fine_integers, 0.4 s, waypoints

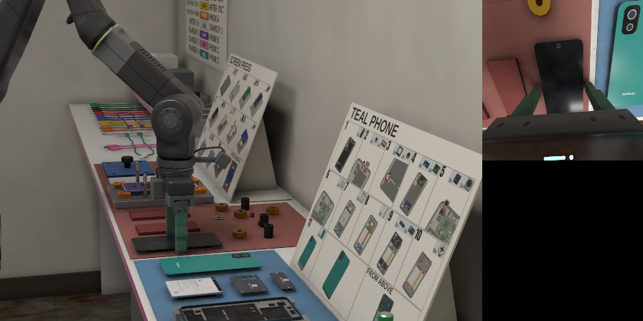R 487 -288 18, 0 0 -100, -1 -100 0, 82. Base. Camera 206 -1673 498, 27 93 -23, 96 -28 1
48713,-28812,1793,-31386,227,-14,8150,0,0,0

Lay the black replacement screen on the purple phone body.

48750,-28752,1802,-31375,364,3,6750,0,-4,0
